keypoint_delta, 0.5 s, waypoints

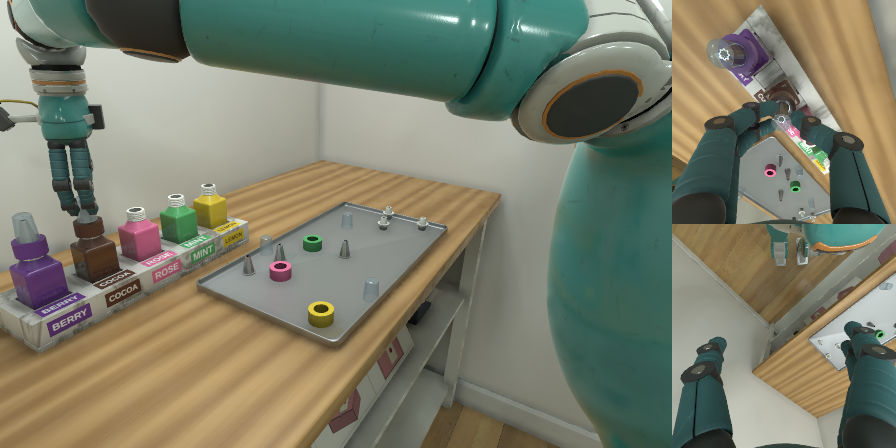R 416 7 702, 0 100 0, -95 0 -31, 126, tips 0 -75 146, 12 74 147, -12 74 147. L -351 213 559, -1 100 1, -35 -1 94, 13, tips 0 15 145, 12 -14 146, -12 -15 146. Base. Camera 1170, 1 39 92, 100 -3 0

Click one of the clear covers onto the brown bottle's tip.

R499500500500500500500500500 L499511501505500486496499510t500489496i500509497m500508498
